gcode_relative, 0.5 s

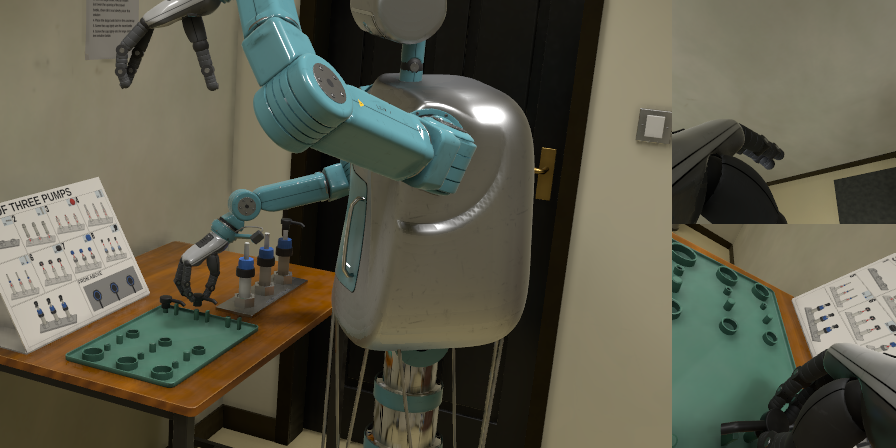R 397 -408 64, 0 0 -100, 94 34 0, 19, tips 15 29 124, 22 63 126, 3 62 125. L 433 224 605, 0 0 -100, -100 0 0, 96, tips 15 12 123, 21 -106 124, 4 -106 125. Base. Camera 357 1535 761, -13 -96 -26, -99 11 7

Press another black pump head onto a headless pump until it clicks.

T1 G91 G1 X-26.6 Y-29.8 Z96.0 A0.0 B0.0 C0.0 S3.4
T1 M100 (thumb) 0.7 6.0 -3.5
T1 M100 (index) -0.2 -4.7 -2.5
T1 M100 (middle) 0.4 -1.3 -0.8
